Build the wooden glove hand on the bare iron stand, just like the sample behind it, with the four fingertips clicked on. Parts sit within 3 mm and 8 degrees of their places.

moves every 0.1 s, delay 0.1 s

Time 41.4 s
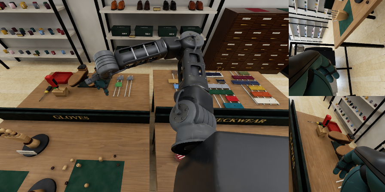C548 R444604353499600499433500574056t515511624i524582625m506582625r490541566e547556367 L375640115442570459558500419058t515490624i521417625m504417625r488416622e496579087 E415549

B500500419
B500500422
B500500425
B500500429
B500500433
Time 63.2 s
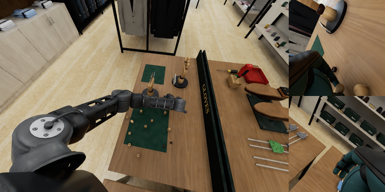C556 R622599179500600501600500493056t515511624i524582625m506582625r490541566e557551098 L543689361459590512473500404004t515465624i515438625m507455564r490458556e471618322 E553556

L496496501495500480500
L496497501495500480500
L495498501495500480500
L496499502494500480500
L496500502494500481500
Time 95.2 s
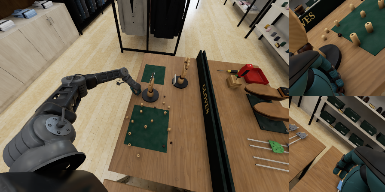C556 R622599179500600500600500493056t515511624i524582625m506582625r490541566e557551098 L483692387501600500407501536008t515465624i523440625m506444625r490460565e416604334 E553556

L501499499r500500497
L500490499i498508497m500503499
L500479499i498509497r500500497
L501466501r500499497e486477505
L503457500
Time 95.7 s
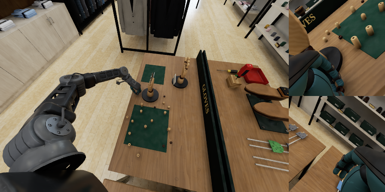C556 R622599179500600500600500493056t515511624i524582625m506582625r490541566e557551098 L483688386501600500407501536006t515464624i524440625m506446624r490460560e414602335 E553556

L506450498500501499500
L509447496r500499498
L513446495499502499500
L516447494499502499500
L519448493500502498500
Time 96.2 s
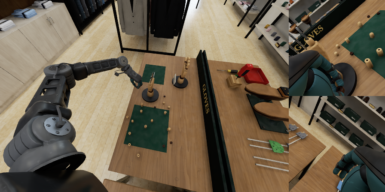C556 R622599179500600500600500493056t515511624i524582625m506582625r490541566e557551098 L486664385502600500407502537006t515464624i524440625m506446624r490458557e407588336 E553556

L521450491
L524451490500501499500
L526453490499502499500
L529455489
L529459489500501499500
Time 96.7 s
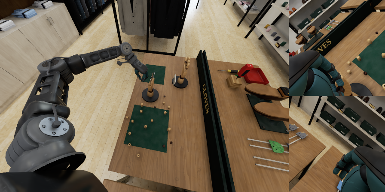C556 R622599179500600500600500493056t515511624i524582625m506582625r490541566e557551098 L498638380504600500408504540006t515464624i524440625m506446624r490458556e407583338 E553556

L527470489e515502506
L523482491500501499500e514502505
L514497495
L506506498
L501510500i498510496m500502499r500499499
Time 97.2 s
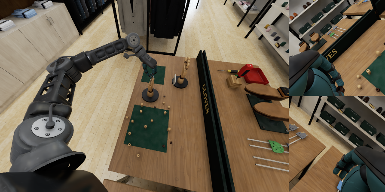C556 R623599179500600500600500493056t515511624i524582625m506582625r490541566e557551098 L510625376505600500409505541006t515464624i524440625m506446624r490458556e413585340 E553556

L500509500
L499506500
hold
hold
hold
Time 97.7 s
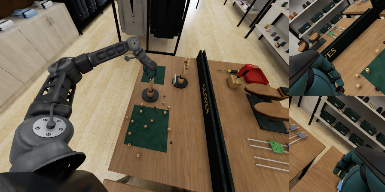C556 R622599179500600500600500493056t515511624i524582625m506582625r490541566e557551098 L510629375505600500409505541006t515464624i524441625m506445624r490457555e413586340 E553556

L490501505
L478504509500499501500
L466514514
L462527515500499501500
L464539515500499501500
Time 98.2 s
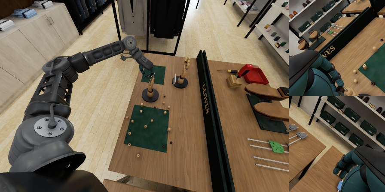C556 R622599179500600501600500493056t515511624i524582625m506582625r490541566e557551098 L503631379505600500409504540006t515464624i524441625m506445624r490457555e409583338 E553556

L469547513500498501500
L474552510500498501500
L478554508500498502500
L483556506
L488557505500498501500
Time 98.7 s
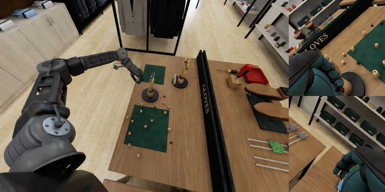C556 R622599179500600501600500493056t515511624i524582625m506582625r490541566e557551098 L487654385503600500408503538006t515464624i524441625m506445624r490457555e405585336 E553556

L492555503e512522500
L495551502500499501500e514523499
L497540502501499501500
L499529501
L499515500t503489497m501501500
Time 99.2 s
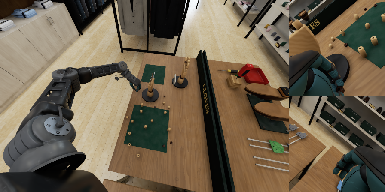C556 R622599179500600500600500493056t515511624i524582625m506582625r490541566e557551098 L483680387501600499407502536006t515464624i524441625m506445624r490457555e411596336 E553556

hold
L500500501
hold
hold
L501509499
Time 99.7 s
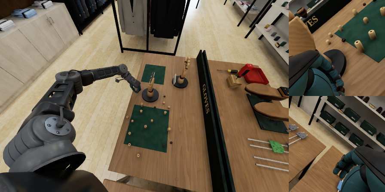C556 R622599179500600500600500493056t515511624i524582625m506582625r490541566e557551098 L482684387501600500407501536006t516464624i524441625m506445625r490457555e412598335 E553556

L501518499t501491497i499507497
L501520498t500497499i499503499m500501500
L500514499t500501500i500499500m500499500
L499508500t500503500i500497500m500496500
Lt500505500i500495500m500494500
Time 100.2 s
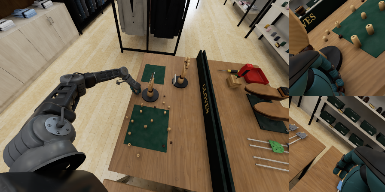C556 R622599179500600500600500493056t515511624i524582625m506582625r490541566e557551098 L483691386501600500407501536008t516465624i524440625m506445625r490457555e415602335 E553556

Lt500509500i500490500m500487500r500502504
Lt500507500i500494500m500490500r500501505
Li500498500m500494500r500500506
L500498501r500501506
L500491501
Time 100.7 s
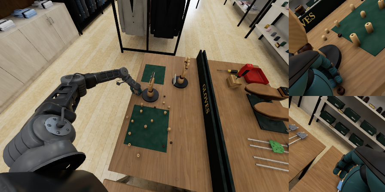C556 R622599179500600500600500493056t515511624i524582625m506582625r490541566e557551098 L483692386501600500407501536027t515474624i524431625m506432625r490458560e415603335 E553556

L500482501t500498500i500503500m500503500r500502504
L500474501t500495499i500501500m500501500r500501502
L500471501t500498500i500502500m500502500
L501479502499500500500t500496500
L501490503t499502500i500499500m500499500
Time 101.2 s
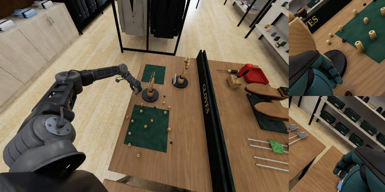C556 R622599179500600500600500493056t515511624i524582625m506582625r490541566e557551098 L483682387501600500407501536022t516471624i524434625m506434625r490460566e411598335 E553556

Lt500496500i499502500m500502500r500500499
Lt500501500i500499500m500499500r500499500
L500500500t500496500i500502500m500502500
Lt500502500i500500501m500500501r500500501
L500502500
L499510498
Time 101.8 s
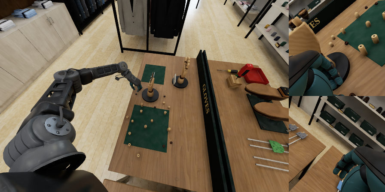C556 R622599179500600500600500493056t515511624i524582625m506582625r490541566e557551098 L483680388501600499407501536019t515469624i524435625m506435625r490459566e411597336 E553556

L498519496
L498525495i500500499
L499525496
L499520498
L500514499
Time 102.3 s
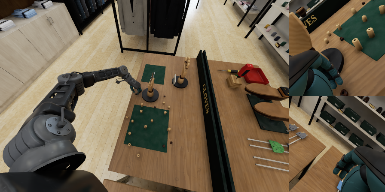C556 R622599179500600500600500493056t515511624i524582625m506582625r490541566e557551098 L482689386501600499407501536022t515471624i523435625m506435626r490460566e414602335 E553556

L500507500501500501500
hold
Lm500500499
Lt499501501
Lt499497501i500504501m500505500
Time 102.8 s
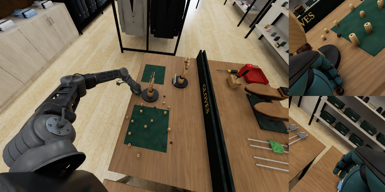C556 R622599179500600500600500493056t515511624i524582625m506582625r490541566e557551098 L482692386500600500407500536021t516471624i523435625m506435625r490460566e415603334 E553556

L500501499i500504500m500504500
Lt499496500i500505500m500505500
Lt499494500i500506500m500505500
Lm500505500
Lt499493499i500506500m500505500
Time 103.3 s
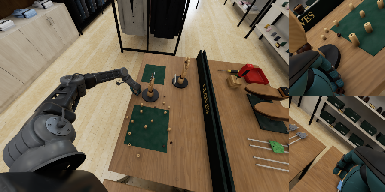C556 R622599179500600501600500493056t515511624i524582625m506582625r490541566e557551098 L482692386500600500407500536012t516468625i524441626m506442625r490460566e415603334 E553556

L501502498t499498499i500502499m500505500
Lt499493498i499503499m500501499
Lt500487496i499505498m499503498r500500497
Lt501481494i499507498m499505497
Li499508497r500500497
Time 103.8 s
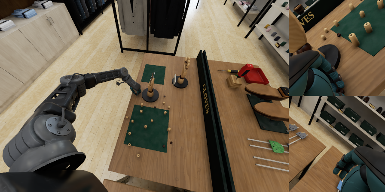C556 R622599179500600500600500493056t515511624i524582625m506582625r490541566e557551098 L482692386500600500407500536007t515466625i524443626m506444625r490460565e415603334 E553556

Lt502485495m500506497r500500497
Li498509497m500507497r500500497
L500499499r500500497
L501491499e497491502
L501479499t503485496r500499497
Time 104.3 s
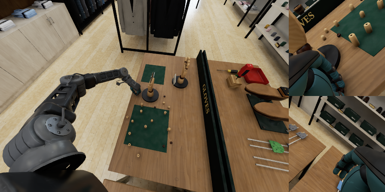C556 R622599179500600500600500493056t515511624i524582625m506582625r490541566e557551098 L482691386500600500407500536006t515464624i525444626m506444625r490460560e414603334 E553556

L502466501
L502458500499499499500
L506451498t502485495m500506497r500499498
L509447496
L514445495500499499500
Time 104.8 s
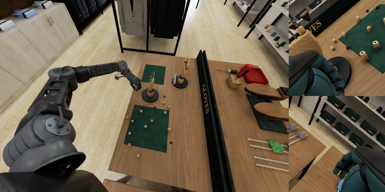C556 R622600179500600500600500493056t515511624i524582625m506582625r490541566e557551098 L484672385501600499406501535006t516464625i525443626m506444625r490458557e408593336 E553556

L516446495t503485495i497509496r500499499
L519448494499499499500
L522449493
L525451491499499499500
L527452491
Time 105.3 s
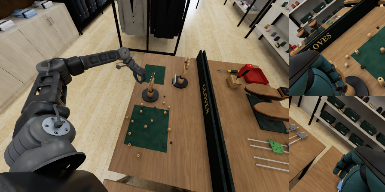C556 R622599179500600500600500493056t515511624i524582625m506582625r490541566e557551098 L494645382502600499406502533006t517465625i524443626m506444625r490457556e405583336 E553556

L529455490
L531459490500500499500
L529470490e515502506
L524482491499499499500e514504505
L514496495e509504503
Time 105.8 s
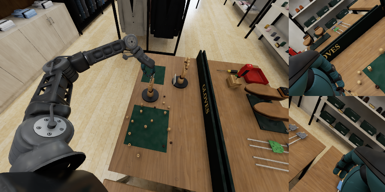C556 R622599179500600500600500493056t515511624i524582625m506582625r490541566e557551098 L508626377504600499405504532006t517465625i524443626m506444625r490457556e410583339 E553556

L506506498
L501510500
L500509500
L500506500
hold
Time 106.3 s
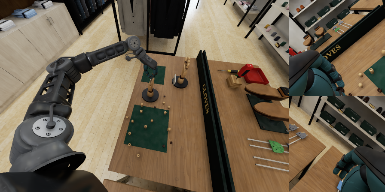C556 R622599179500600500600500493056t515511624i524582625m506582625r490541566e557551098 L511628376504600498405504532006t517465625i524443626m506444625r490457556e413585340 E553556

hold
hold
L500507500
L499513500
L499515499
L500512500
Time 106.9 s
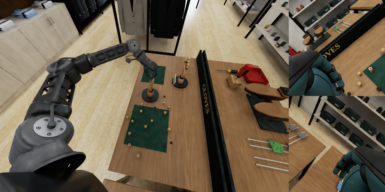C556 R622599179500600500600500493056t515511624i524582625m506582625r490541566e557551098 L511632376504600498405504532006t517465625i524443626m506444625r490457556e413586339 E553556

L500508500
hold
Lt501485494
hold
L500501500
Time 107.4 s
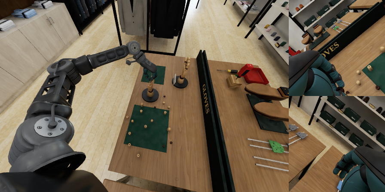C556 R622599179500600500600500493056t515511624i524582625m506582625r490541566e557551098 L511634376504600498405504532006t516464625i524443626m506444625r490457556e412586339 E553556

L500510500
L500519500t501489497i498508498m500504498
L501521500t500496499i499503499m500501499
L500516500t500501500i500499500m500499500
Lt500503500i500497500m500497500
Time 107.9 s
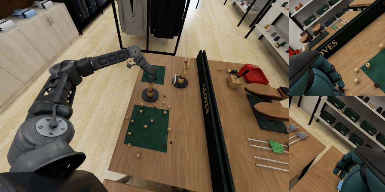C556 R622599179500600500600500493056t515511624i524582625m506582625r490541566e557551098 L511641376504600498405504532007t516466625i524443626m507444625r490457556e413588339 E553556

L500503500t500505500i500495500m500495500
Lt500510499i500489499m500488500r500502504
Lt499507499i500491499r500503506
Lt499504500i500495500m500494500r500502508
L500498500r500500506
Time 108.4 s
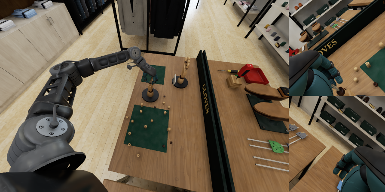C556 R622599179500600500600500493056t515511624i524582625m506582625r490541566e557551098 L511642376504600498405504532028t516475624i524432625m507432625r490460560e413589339 E553556

L500488500r500499505
L498477499500501501500t500499500r500500504
L492467493500505501500r500500502
L484468484501510500500
L475485473501514500500r500500499
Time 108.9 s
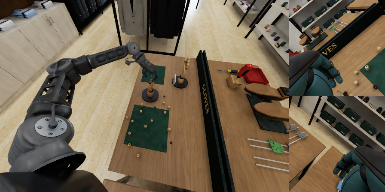C556 R622599179500600501600500493056t515511624i524582625m506582625r490541566e557551098 L509632374503600498407504536028t515474624i524432626m507432625r490460567e412586339 E553556

L468507465500517501500
L467521463500519501500
L469525466500520500500
L471528469500521500500
L473529470500521501500
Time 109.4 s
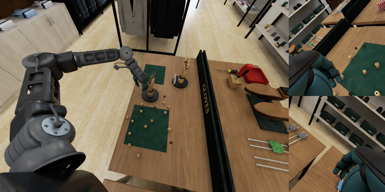C556 R622599179500600501600500493056t515511624i524582625m506582625r490541566e557551098 L493638357503600499422503563028t515474624i524432626m507432625r490460566e400575335 E553556

L475529472501520501500
L475530473501520501500
L475532474500520500500
L476534474500520501500
L477537474501520501500
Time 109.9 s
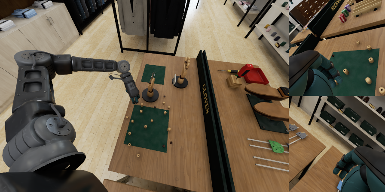C556 R622599179500600500600500493056t515511624i524582625m506582625r490541566e557551098 L480653343501600499450501586028t515474624i524432626m507432625r490460566e397571333 E553556

L478540474501520501500
L479543477501518500500
L483543481500516500500
L489536488500512500500
L495527494500508501500
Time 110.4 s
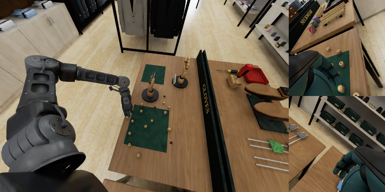C556 R622599179500600500600500493056t515511624i524582625m506582625r490541566e557551098 L470674332501600500480500598028t515474624i524432626m507432625r490460566e398577334 E553556

L499514499
hold
L499500500
hold
L500502500
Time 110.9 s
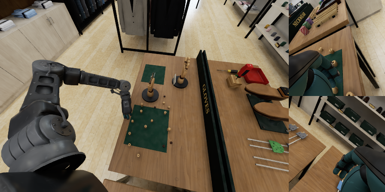C556 R622599179500600500600500493056t515511624i524582625m506582625r490541566e557551098 L469679331500600500484500599028t515474624i524432626m507432625r490460566e399582334 E553556

L499510500
L497519499
L497524499
L499524499t500495500i500506500m500504500e505512500
L500519500
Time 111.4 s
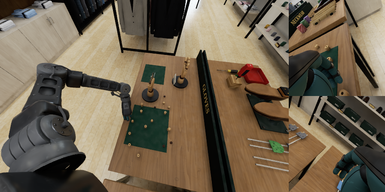C556 R622599179500600500600500493056t515511624i524582625m506582625r490541566e557551098 L468687331500600500484500599028t515474624i524432626m507432625r490460566e400586333 E553556

L500513500t500495500i500506500m500504500
L499507500t500496500i500506500m500505500
Lt500496500i500506500
Lt500496500i499507499m500505500
Lt500498500i499507499m500505500
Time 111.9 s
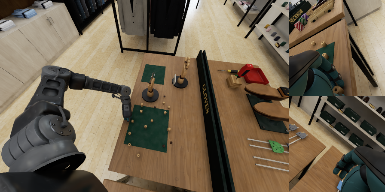C556 R622599179500600500600500493056t515511624i524582625m506582625r490541566e557551098 L468692331500600500484500599012t515467625i524442626m507439625r490460566e402590334 E553556

Lt500497499i499502499m500501499
Lt501489496i499503498m499503498r500500498
Lt501482494i499505498m499505497r500500497
Lt501483494i499508497m499507497r500500497
Li499506498m500509496r500500497
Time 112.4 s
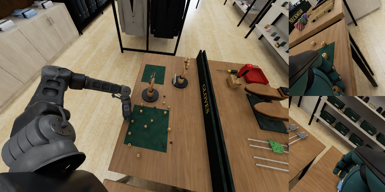C556 R622599179500600500600500493056t515511624i524582625m506582625r490541566e557551098 L468692331500600500484500599006t516463623i523446624m506438625r490460564e402589334 E553556

Lt499494498i500501500r500500497
Lt499496499i500498501m500508497r500500498
Lt500498499i500499500m500503499r500500501
Lt500500499m500499500r500500502
Lt500502500i500498500m500496500
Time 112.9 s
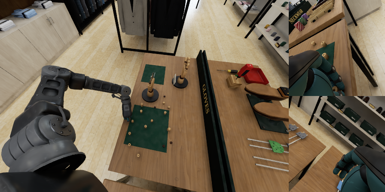C556 R622599179500600500600500493056t515511624i524582625m506582625r490541566e557551098 L468692331500600500484500599006t517464623i523448624m506438626r490460561e402589334 E553556

Lt500504500i500495500m499495500
Lt499509501i501486501m500492500r500500502
Lm500497500r500500503
Li500491501
hold
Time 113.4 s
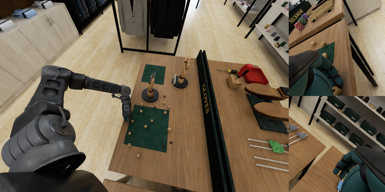C556 R622599179500600500600500493056t515511624i524582625m506582625r490541566e557551098 L468692331500600500484500599025t516472624i524435625m506430626r490460565e402589334 E553556

Lt499502500r500500501
Li500499500
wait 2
L500491500
L501482500
L501473501
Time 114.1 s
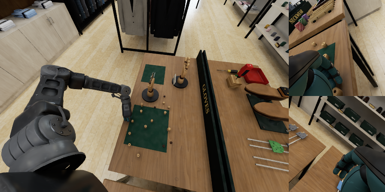C556 R622599179500600500600500493056t515511624i524582625m506582625r490541566e557551098 L468689330500600500484500599028t515474624i524432625m506431626r490460566e402589334 E553556

L501471501
L502478501
L503488500500500500500
L503496500
hold
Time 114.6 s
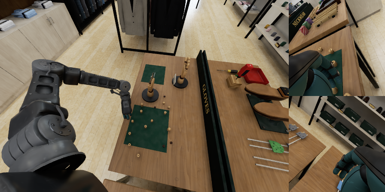C556 R622599179500600500600500493056t515511624i524582625m506582625r490541566e557551098 L469679331500600500484500599028t515474624i524432625m506431626r490460566e399582334 E553556

hold
hold
L501510500
L501520500
L501526499
L501525499t500496500i500504500m501506499
